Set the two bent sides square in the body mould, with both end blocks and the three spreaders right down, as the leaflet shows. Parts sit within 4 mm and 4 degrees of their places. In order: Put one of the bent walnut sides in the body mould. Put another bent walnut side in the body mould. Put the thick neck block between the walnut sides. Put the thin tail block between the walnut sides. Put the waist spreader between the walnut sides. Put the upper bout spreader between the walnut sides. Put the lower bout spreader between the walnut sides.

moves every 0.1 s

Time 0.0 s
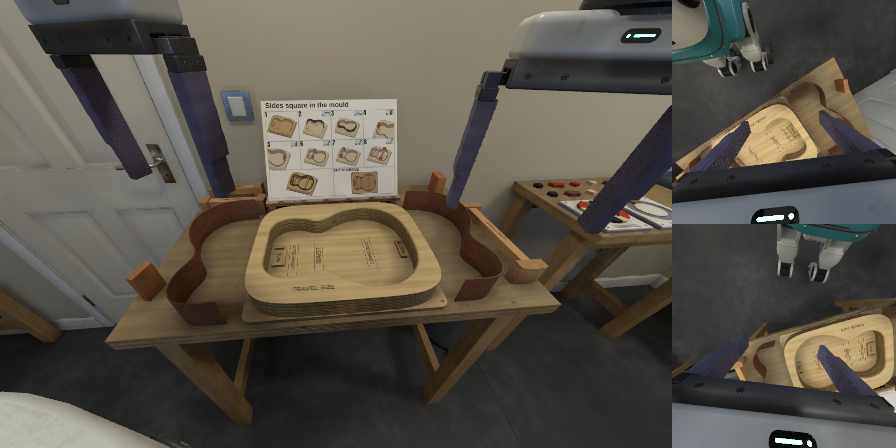C537 R551540303500600500406500535128e591487241 L449535312500600500406500535128e391488270 E520537

hold
R500497500 L500497500
R500490500e500491500 L500490500e500491500
R500482500e500482500 L500482500e500482500
R500478500e500478500 L500478500e500478500
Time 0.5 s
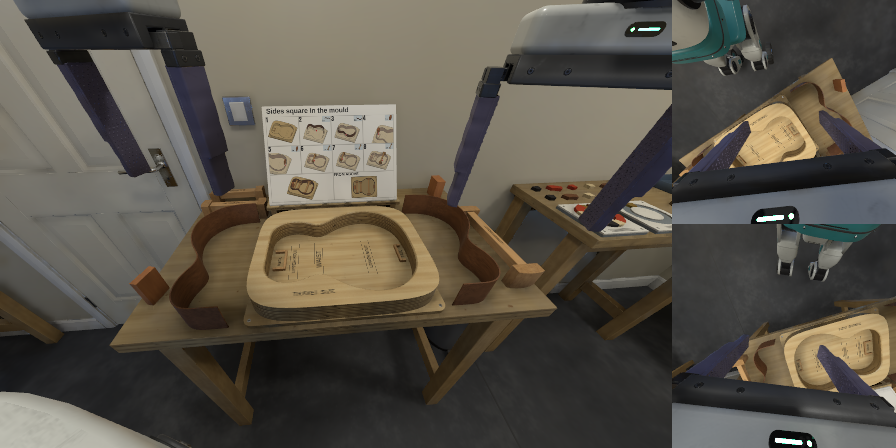C537 R551540303500600500406500535128e591488241 L449534312500600500406500535128e391489270 E520537

R500479500e500479500 L500479500e500479500
R500483500e501480500 L500483500e499480500
R500490500e501487500 L500491500e499488500
hold
hold
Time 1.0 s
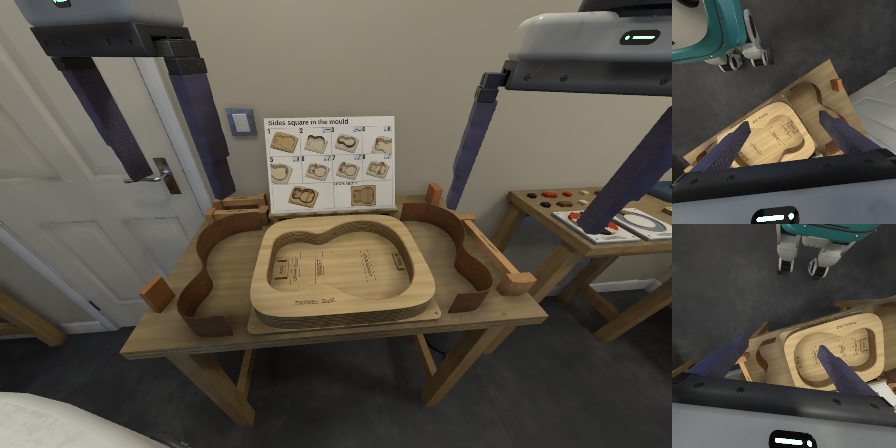C537 R551541303500600500406500535128e591487241 L449535312500600500406500535128e390488270 E520537

hold
hold
B501500501
B505500508
B512500520
B521501533
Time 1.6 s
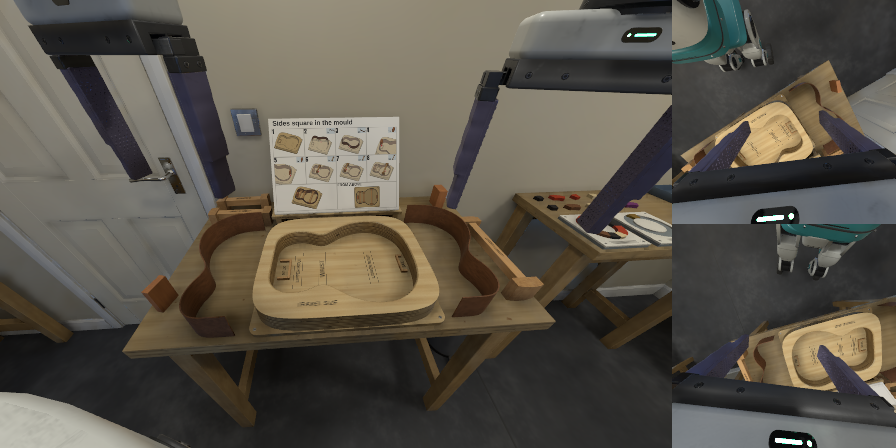C537 R551540303500600500406500535128e591487241 L449535312500600500406500535128e390488271 E520537

R499501502 B529501545
L499500502 B535502556
L499500500 B540502564
R499500501 B543503569
B545503572
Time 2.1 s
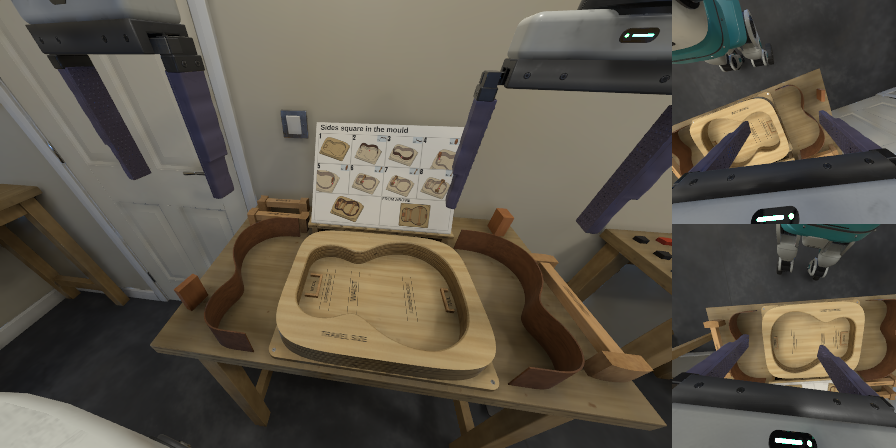C537 R551540303500600500406500535128e591487241 L449535312500600500406500535128e390488270 E520537

B545503573
B544503571
B541503566
B537502559
B531501551
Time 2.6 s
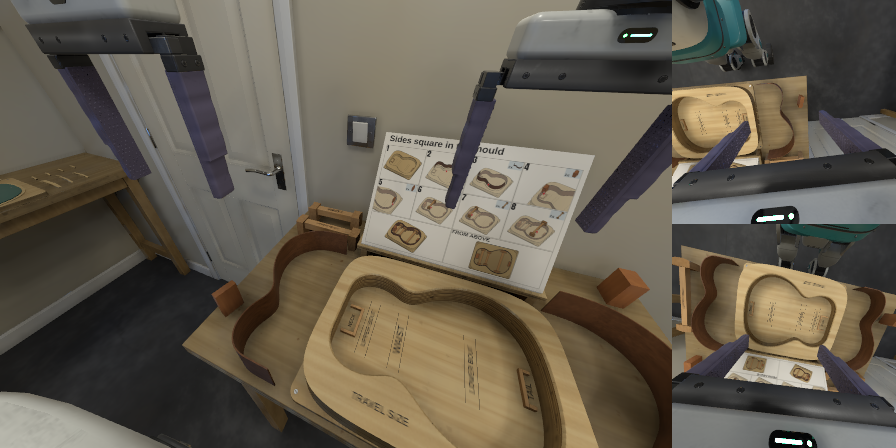C537 R551541303500600500406500535128e591487241 L449535312500600500406500535128e390488270 E520537

B524501540
L500499499 B517501528
R500499498 B509500514
R501499498 L501500500
hold
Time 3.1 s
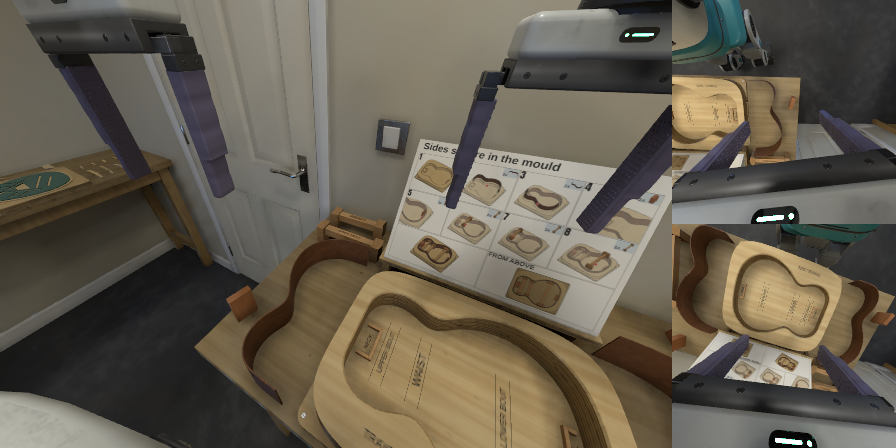C537 R551540303500600500406500535128e591487241 L449535312500600500406500535128e391488270 E520537

R501500499
hold
hold
R500500500
hold
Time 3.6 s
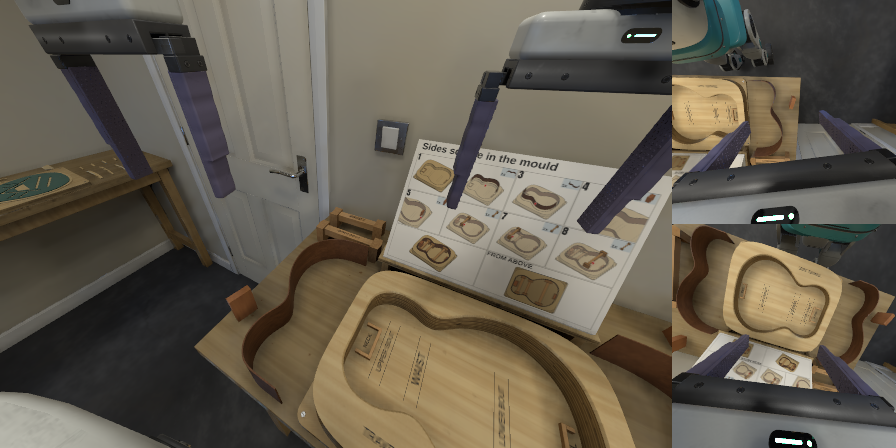C537 R551540303500600500406500535128e591487241 L449535312500600500406500535128e391488270 E520537

hold
hold
E491506
E469520
E442538
E426548
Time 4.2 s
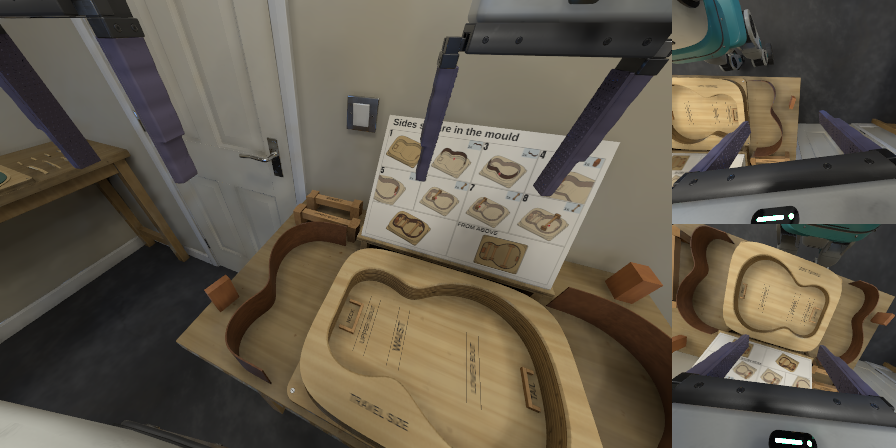C543 R539538311500600500402500520128e588485256 L437532304500600500402500520128e385485254 E511543

E432544
hold
hold
hold
hold
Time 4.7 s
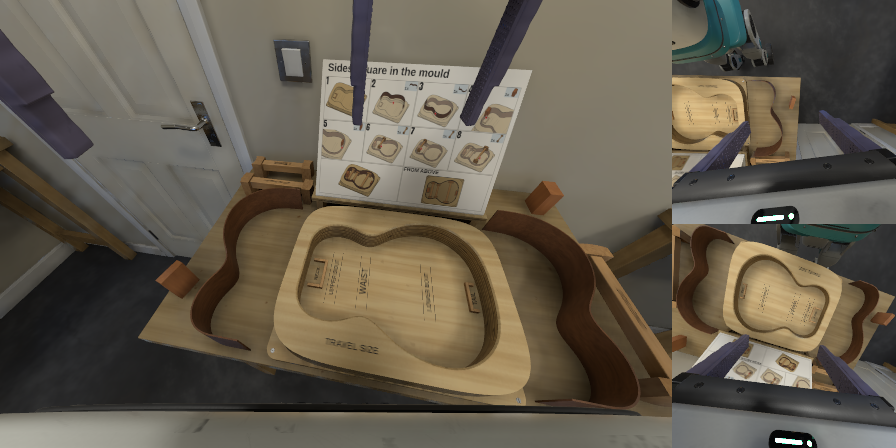C550 R522535319500600500400500501128e581482274 L423530293500600500400500501128e382483233 E500550

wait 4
L498500500500499500500
L494501500501496500500
L488502499501492499500
L483504498501488498500
L479506497501485498500e490510486
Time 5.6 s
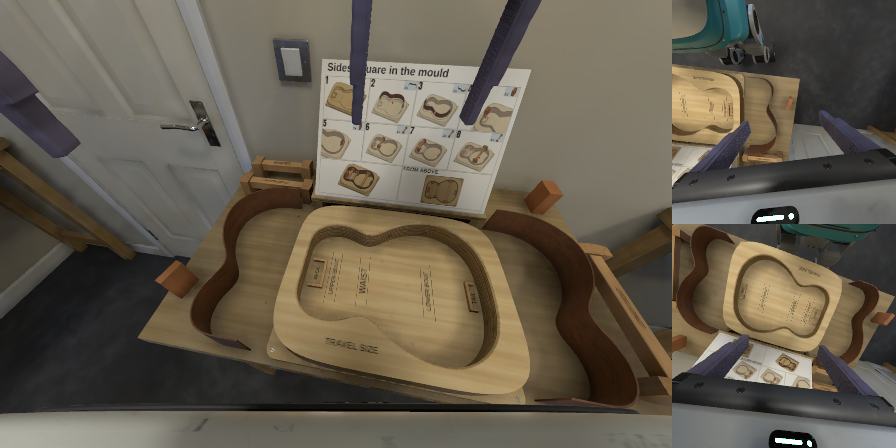C550 R522535319500600500400500501128e581482274 L419531292502600501401502489128e379486231 E500550

L476508496502483497500e489512483
L474510496502480497500e486517482
L472514495501478496500e485521484
L473519494500477495500e484525484
L475523494499476494500e484528486
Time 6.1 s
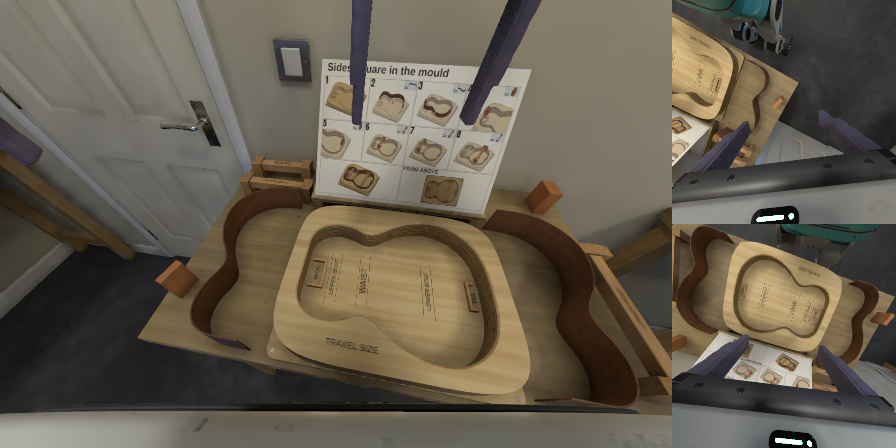C550 R522535319500600500400500501128e581482274 L404538290508599506413510452128e371496221 E500550

L479527495498476493500
L484531497497477493500
L490534499495478493500
L497535501494479493500e488536502
L504535503494481494500e489539508
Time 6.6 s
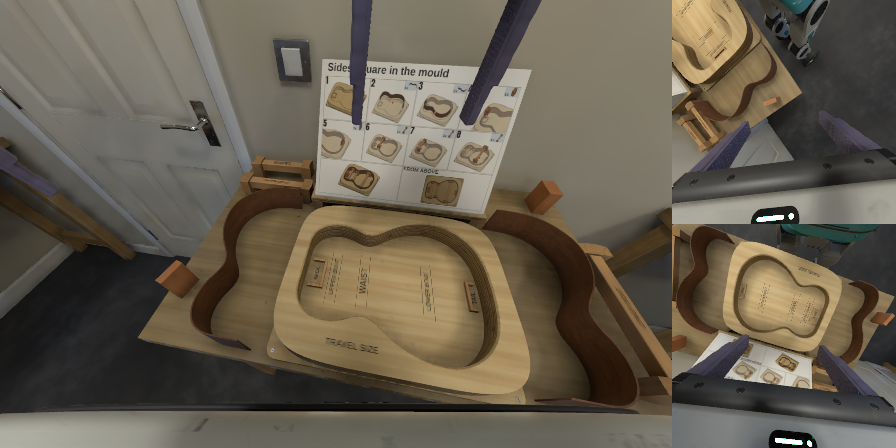C550 R522535319500600500400500501128e581482274 L397555289521598505444516418128e363517218 E500550

L510535506494484495500e492536514
L517534509493486496500e494533519
L522531511493487497500e496531525
L526527511494489499500e499530528
Re501499500 L528523511495492500500e502523529
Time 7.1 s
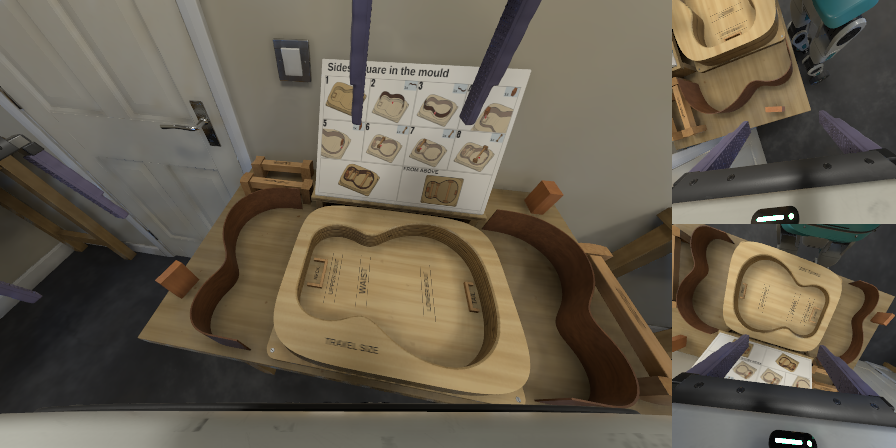C550 R522536319500600500400500501128e581482274 L407573294527596500469508405128e360535230 E500550

L528520511496493502500e503516531
L530517513497493504500e505512534
L528514511498495505500e507507532
L523510508499496505500e507502527
L520508507499496505500e507499524
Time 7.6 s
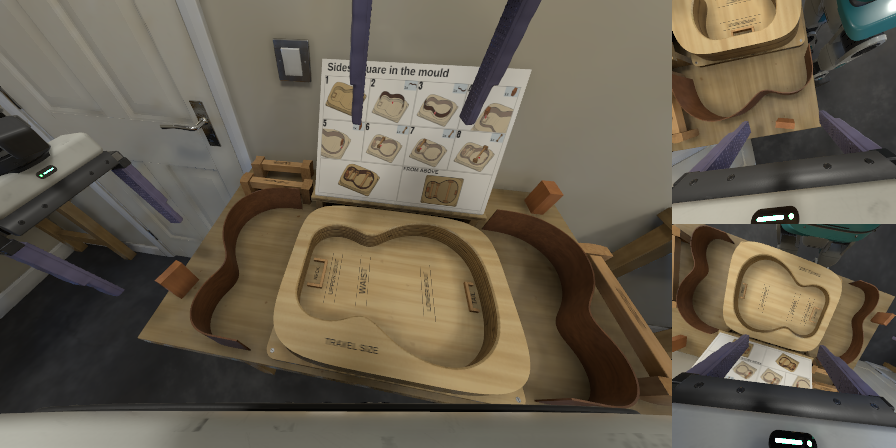C550 R522535319500600500400500501128e581482274 L422581299519598497480501402128e363541247 E500550

L518506507500496505500e508497523
L515505506501497505500e508496520
L511504504501498505500e505496514
L508502503501499504500e505495512
L506501502501499503500e504497509
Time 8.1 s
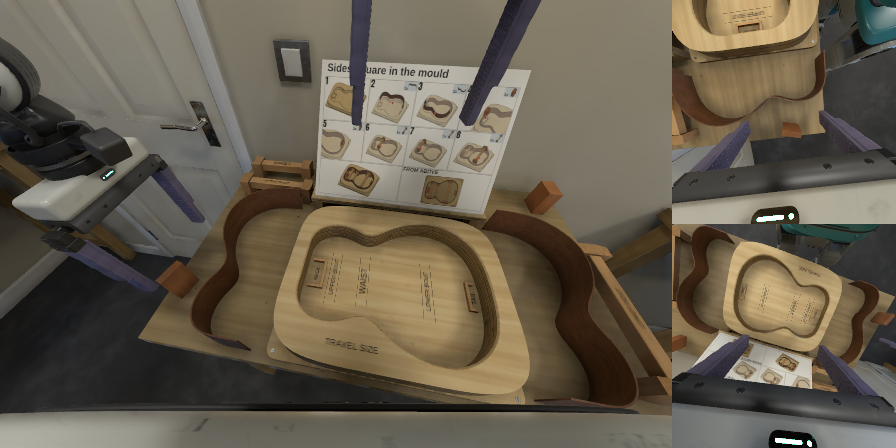C550 R522536319500600500400500501128e581482274 L429584302510600498485500401128e367539257 E500550

L504501501e502497505
Le501499501
hold
hold
hold
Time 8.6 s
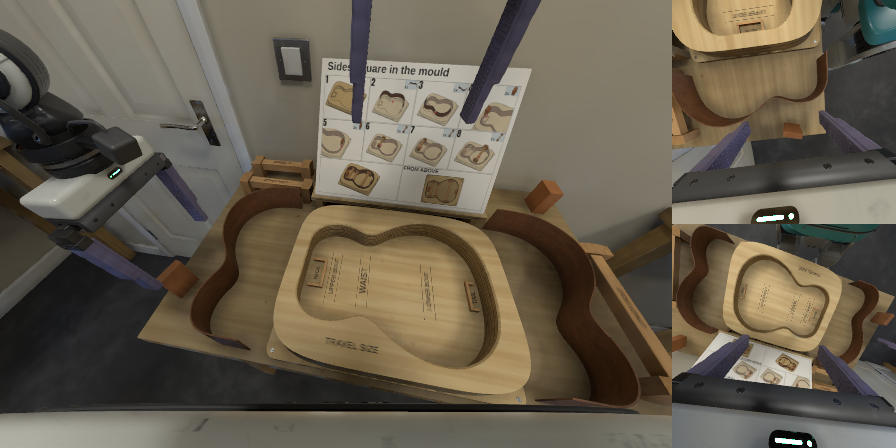C550 R522535319500600500400500501128e581482274 L430584302509600499486500401128e368538259 E500550

R511507497501503500460 L501501502500492500460
R523514493501505500460 L502503505500483499460
R535520490502508500460 L505505507501475499460
R543526487503510500500e543508479 L505506509501468498500
R547528485503511500500e545511475 L505506509501466498460
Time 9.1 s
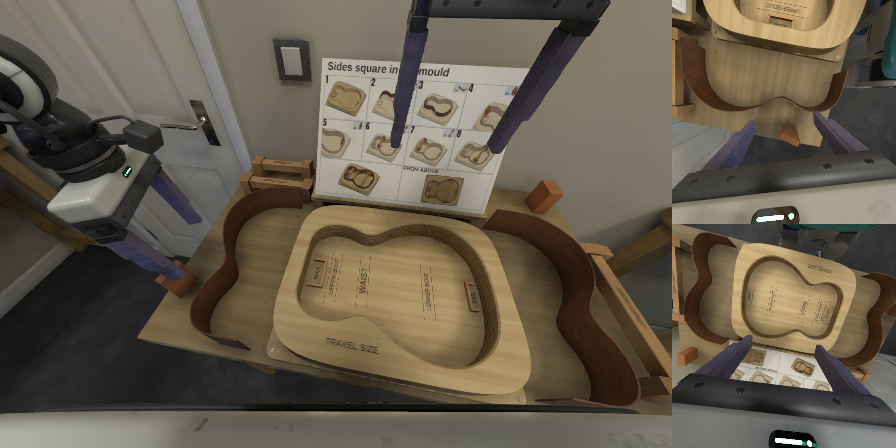C550 R536544314500600504401500512105e596485267 L432586305510599503522500403096e368539258 E500550

R549528485502512499460e543516475 L504506509501465498460
R549529485502512499460e540520475 L505507509501465498460
R548529486502511499460e538524473 L504507510501465498460
R548529485502511498460e536531474 L504507510502465499465
R548528485502511498471e536540475 L504507510502465499500
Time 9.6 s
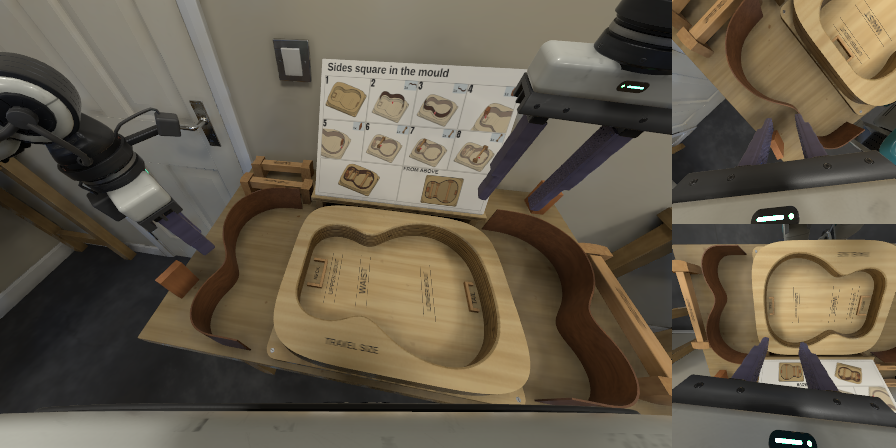C550 R563560306502600509406499534048e619498252 L434590311509599511579500438039e369540260 E500550

R549528485502512498500 L504506510502465499500
R549529485502512498500 L504506509502464499500
R548529486503511498500 L503507509502464499500
R549528486503511497500 L503507509503465500500
R549529485502512497500 L503506509502465500500
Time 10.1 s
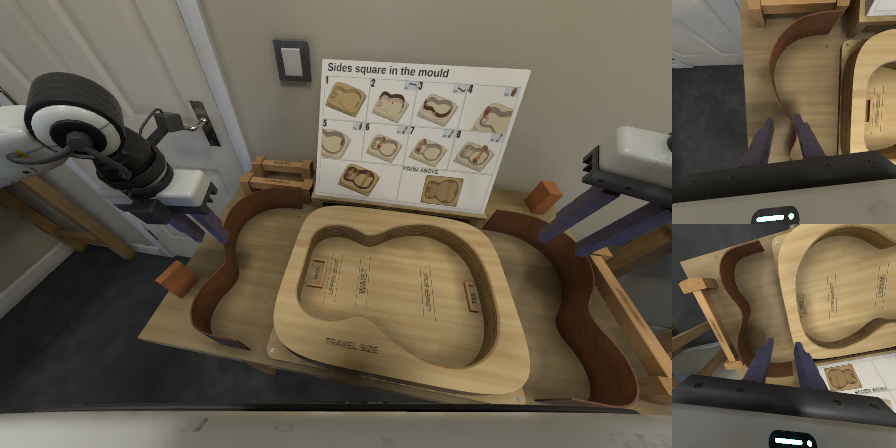C550 R590577298507599513416499554038e634526234 L436594316499598519600500502039e372542266 E500550

R549529485501512497500 L502506508502467500500
R549528485501511497500e501544464 L501505506502474501500
R547526486502511497500e497533463 L501503504501481501500
R538521488502509497500 L501501502501490500500
R527514492501506497500
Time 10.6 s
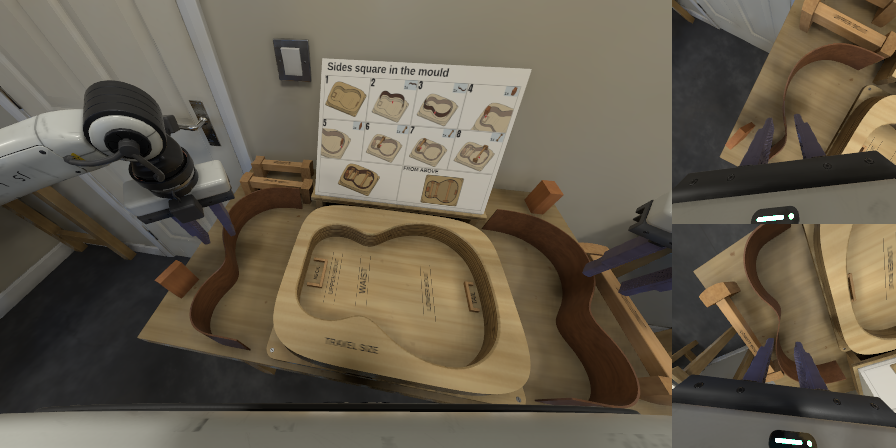C550 R614591290513598515428499570038e634548214 L437596319491598519590500544039e377543273 E500550

R514506497500503498500
R505502499
hold
hold
L499510499
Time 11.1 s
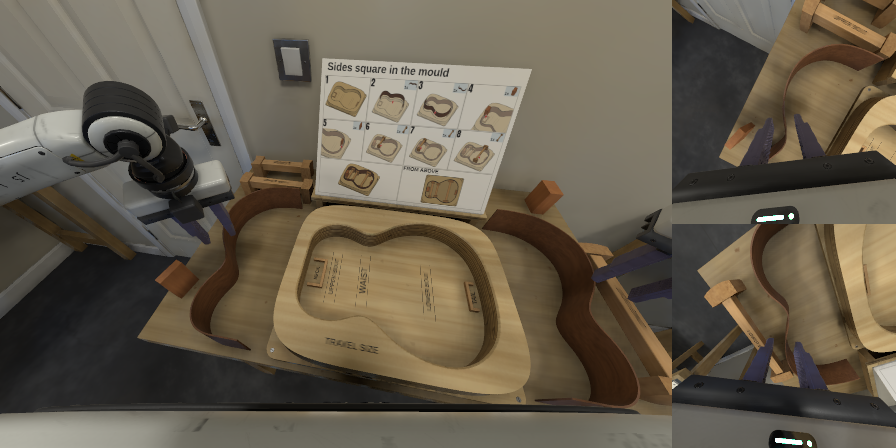C550 R618593289515598514430500572038e634549212 L437596319491598519590500543039e377543273 E500550

L499519499499500500500
L500519499
L500516500e499503498
L500515500e499502498
L500513499
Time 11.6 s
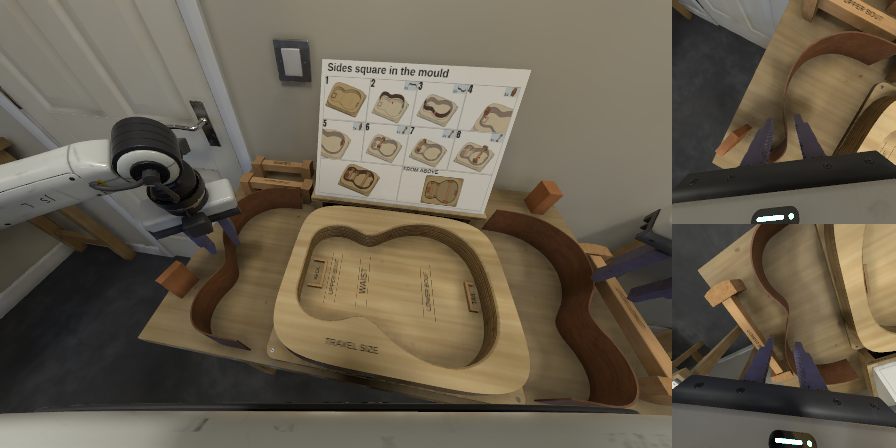C550 R618593289515598514430500572038e634549212 L437606319491598518590500543039e377546272 E500550

L500508500
L500502500
hold
L500500500500500500461
L500500500
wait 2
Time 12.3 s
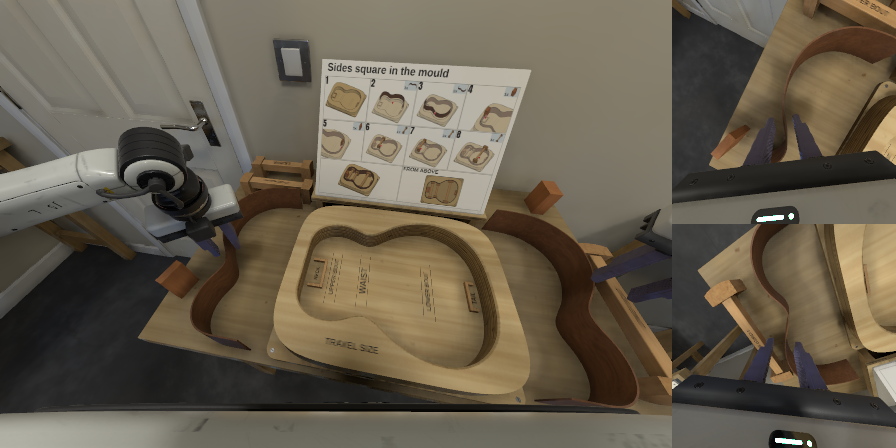C550 R618593289515598514430500572038e634549212 L437608318491598518590500543022e377547271 E500550

hold
hold
hold
hold
L500491500
L500479500500501500500
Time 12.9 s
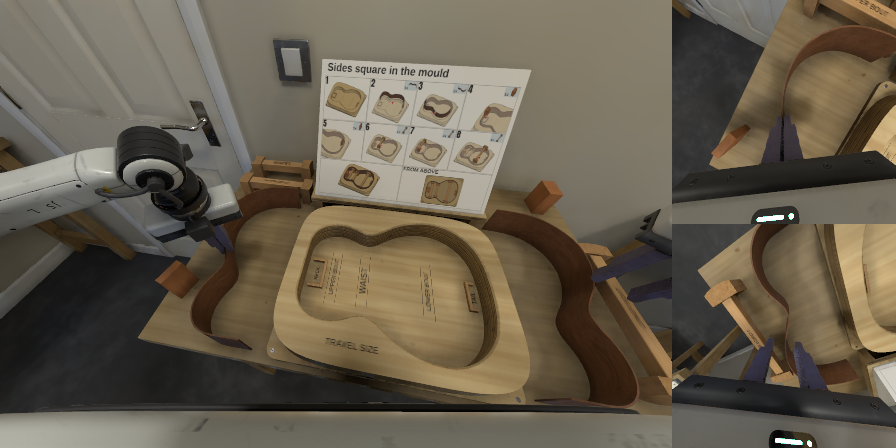C550 R618593289515598514430500572038e634549212 L437606318491598518590500544002e377546271 E500550

L500464498
L500454496500502500500
L499452490500504500500
L498457484500506500500e495477495
Re500497500 L499473479500510500500e492478489
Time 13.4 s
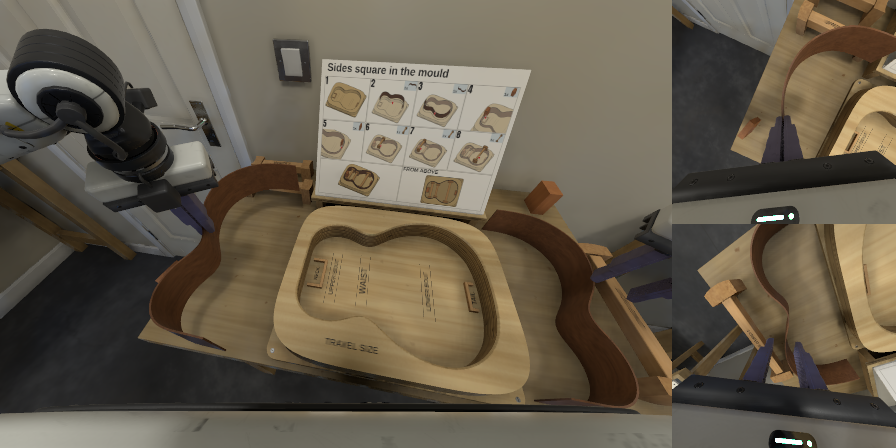C550 R618594289515598514430500572038e634549212 L436584314492598520593500537002e375537271 E500550

L504490476499514500500e493488489
L518498484499518500500
L533499495499521500500
L543500504500521500500
L546501510500520500500
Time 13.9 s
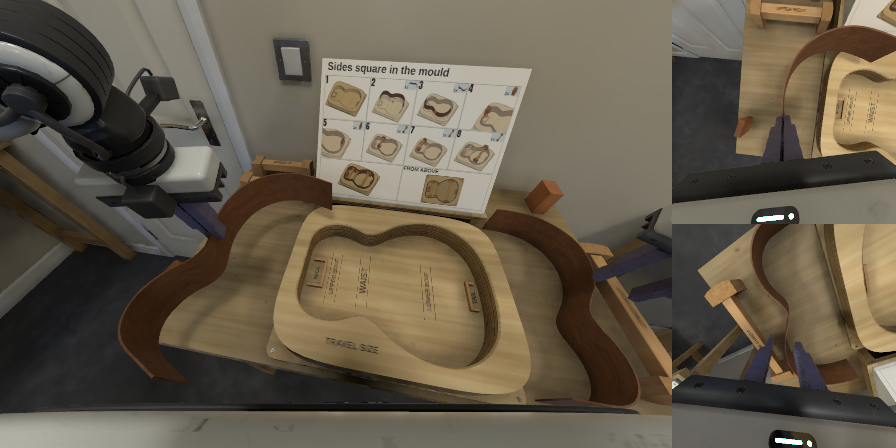C550 R618593289515598514430500572038e634548212 L449580308499598520600501503002e380533276 E500550

L547500513500519499500
L548500514500519499500
L548500514501520499500
L547500514501520499500
L547500513501519499500
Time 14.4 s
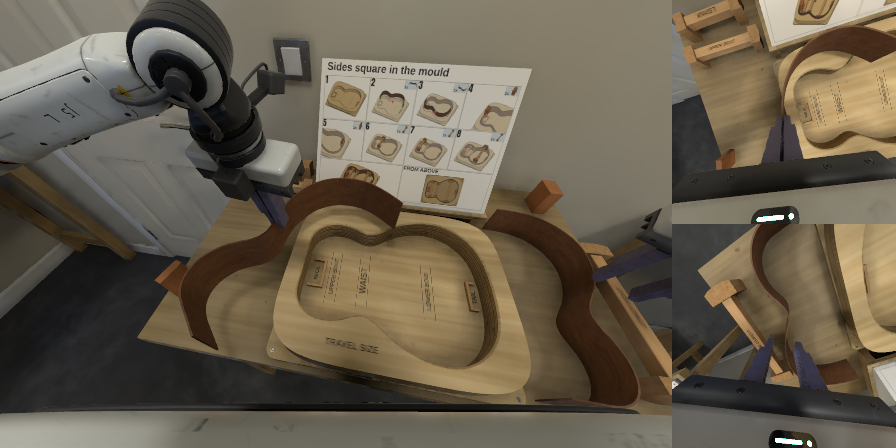C550 R618593289515598514430500572038e634548212 L475580315506598519594500466002e399534292 E500550

L547500513500519499500
L547499514500519500500
L547499514501519499500
L547499513501519499500
L547500513501519499500
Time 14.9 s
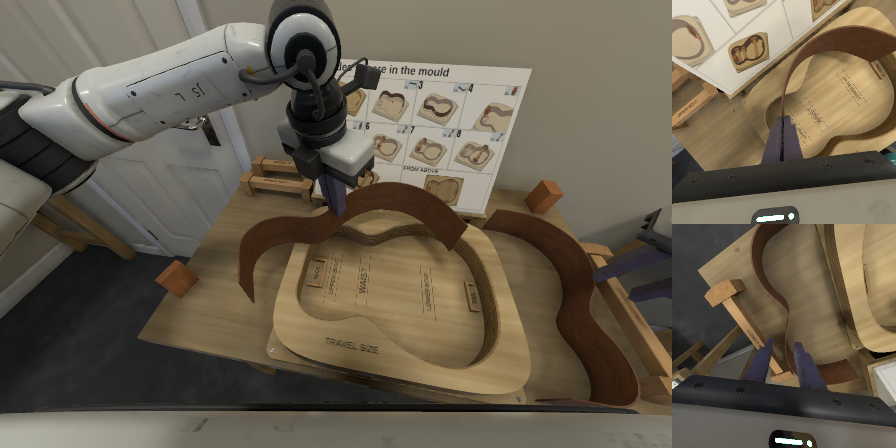C550 R618593289515598514430500572038e634548212 L502580322512598514575500434002e421533300 E500550

L547501513501519499500
L546502513501519499500
L545507513501518499500
L541513512501517499500
L528518508501511499500
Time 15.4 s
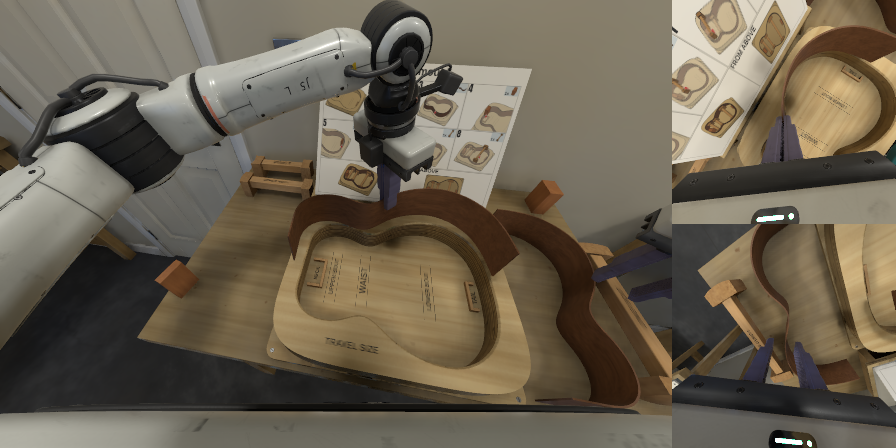C550 R618593289515598514430500572038e634548212 L527584329517598509547500412002e445533301 E500550

L514519505501505499500
L504512503501502499500
hold
L500500500500500500500
hold
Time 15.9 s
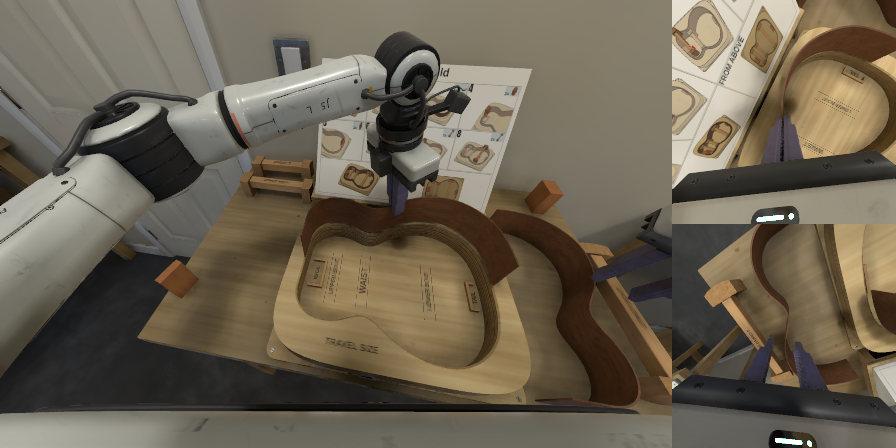C550 R618593289515598514430500572038e634548212 L530589330518598509542501409002e448536301 E500550

L500500500
L500504499499500500500
L500508499
L500509499
L500510500
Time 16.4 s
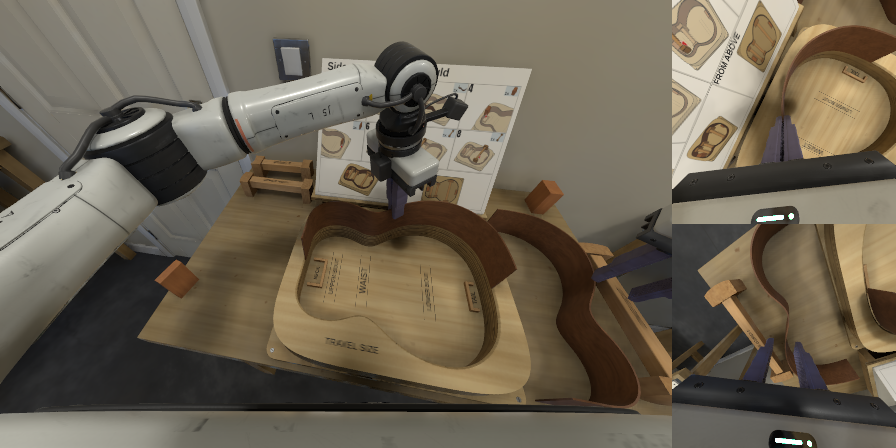C550 R618593289515598514430500572038e634548212 L531592330518598508542500409002e448537301 E500550

L500514500
L500517500
L500519500
L500520500
L500516500
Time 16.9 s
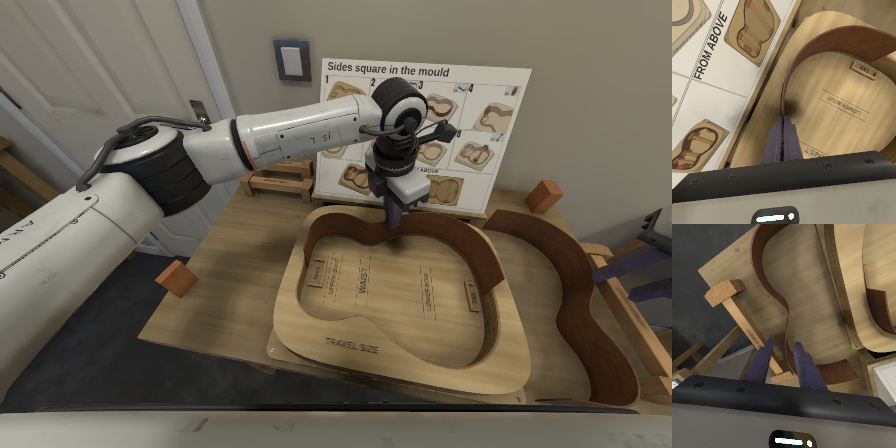C550 R618593289515598514430500572038e634548212 L531601330518598508542500409002e447542301 E500550

L500511500
L500505500
hold
hold
L500501500500500500522
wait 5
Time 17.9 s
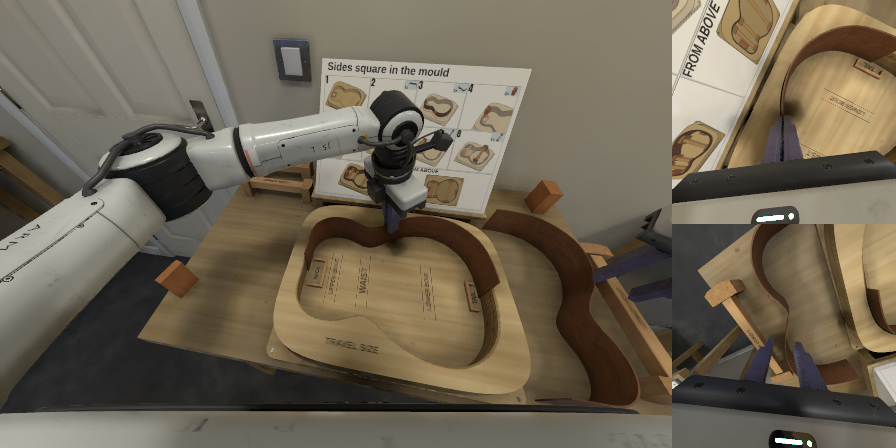C550 R618593289515598514430500572038e634548212 L531604330519598509542500409002e447544301 E500550

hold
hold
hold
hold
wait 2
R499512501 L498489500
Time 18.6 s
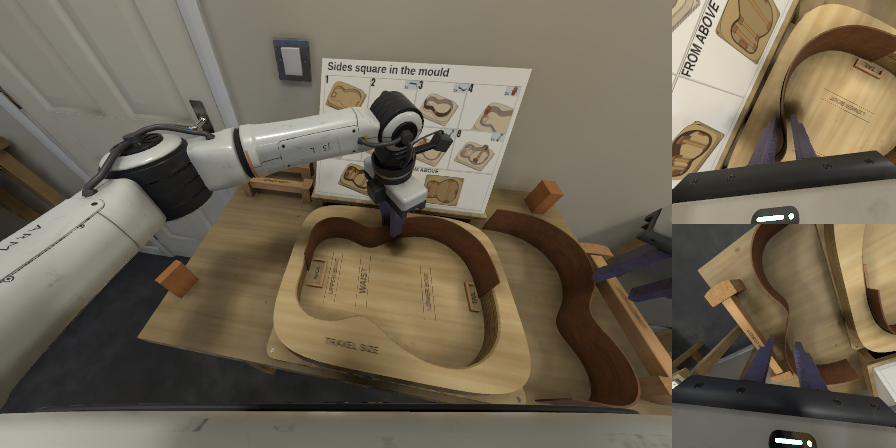C550 R618593289515598514430500572038e634548212 L531605330519598508542500409024e447544301 E500550

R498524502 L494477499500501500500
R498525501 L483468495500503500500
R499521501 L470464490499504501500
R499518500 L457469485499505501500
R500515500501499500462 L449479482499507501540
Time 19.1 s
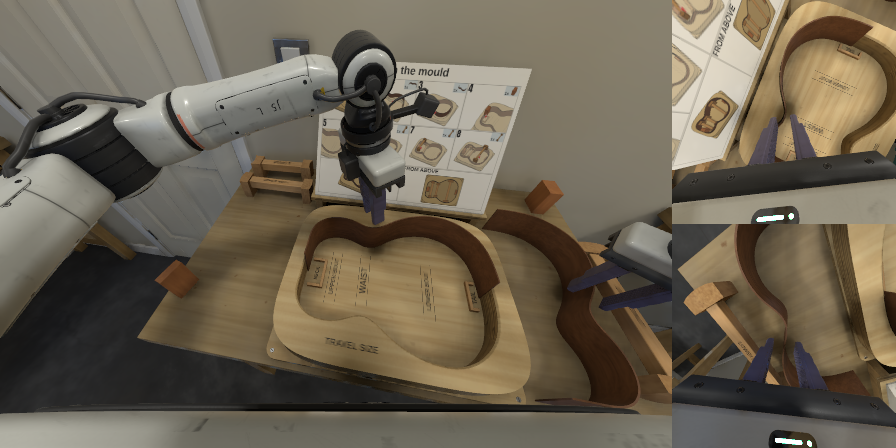C550 R617606289515598514430500571038e634548210 L515587325519598507536500407024e434537302 E500550

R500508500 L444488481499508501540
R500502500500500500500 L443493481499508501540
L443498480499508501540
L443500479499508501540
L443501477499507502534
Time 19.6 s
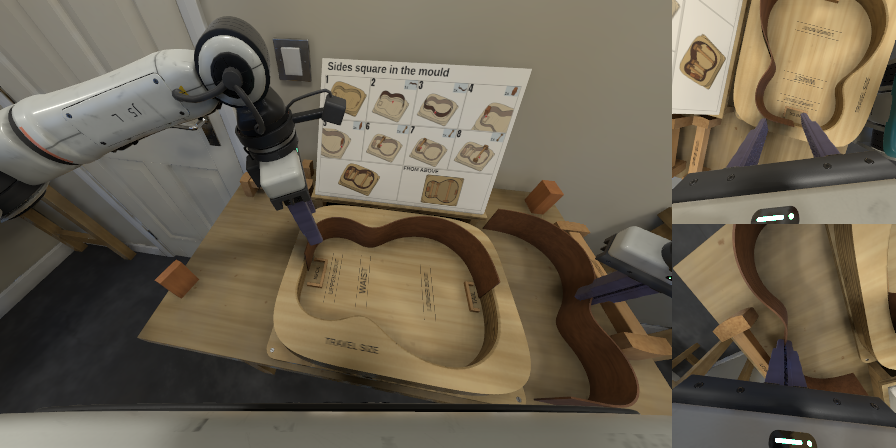C550 R618607290515598515430500571002e634548209 L484584314519598505522501402064e404538294 E500550

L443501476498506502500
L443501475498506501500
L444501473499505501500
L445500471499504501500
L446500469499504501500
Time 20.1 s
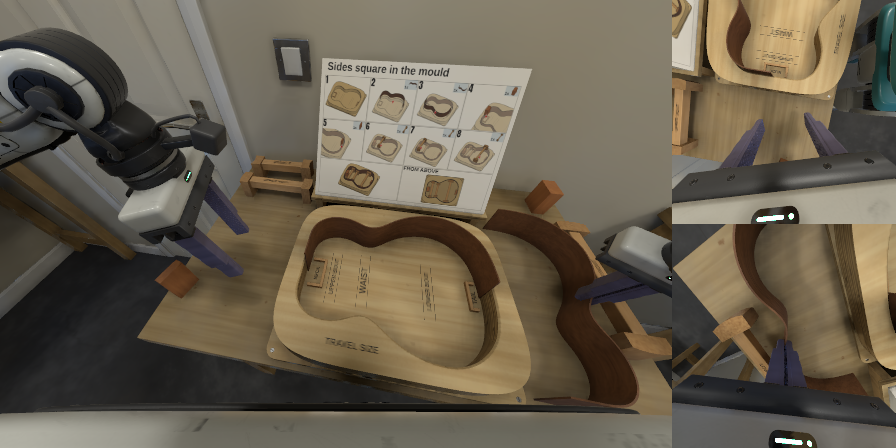C550 R617607290515598515430500571002e633548209 L453584300518598503512501401074e377539273 E500550

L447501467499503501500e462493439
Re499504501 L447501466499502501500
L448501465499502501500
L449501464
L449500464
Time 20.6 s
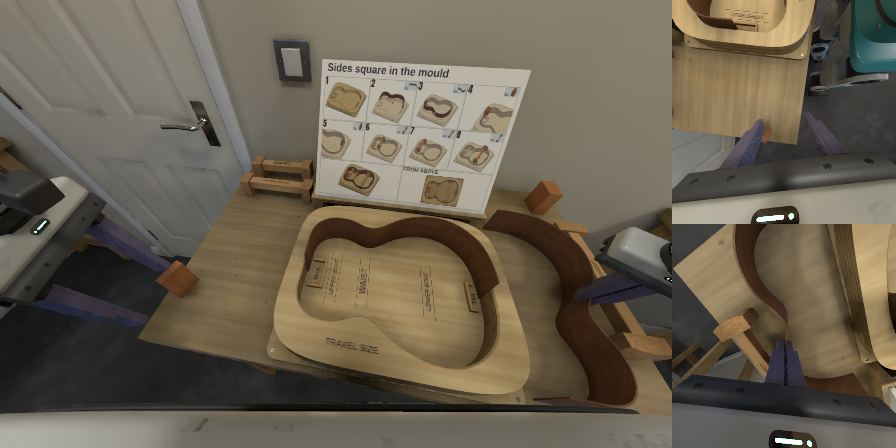C550 R618607289515598515430500571002e633550209 L425585281518598503509501400074e360535233 E500550

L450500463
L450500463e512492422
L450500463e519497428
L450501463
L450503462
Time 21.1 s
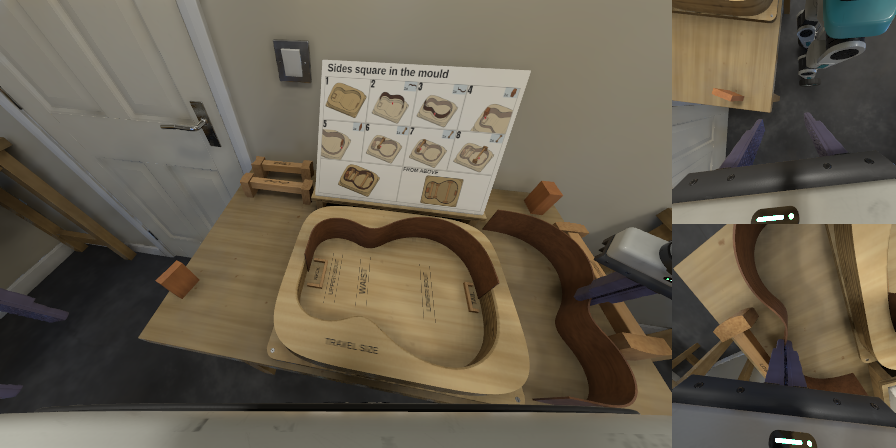C550 R618608290515598515430500571002e633550210 L397585261518598503509501400074e368532190 E500550

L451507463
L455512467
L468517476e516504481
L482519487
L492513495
